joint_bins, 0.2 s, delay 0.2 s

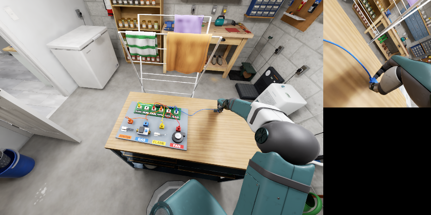R joints -37 46 84 10 -19, 606 421 32, 18 -11 -98, 61 79 3, 6, tips 14 30 125, 16 58 126, 6 44 67. Torso joints 579. Base. Head 58 52. Camera -19 238 683, 33 52 -79, 85 -53 0

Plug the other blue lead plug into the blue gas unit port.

122 106 141 131 144 0 128 128 128 128 128 128 128 128 129 128 128 128 128 128 128
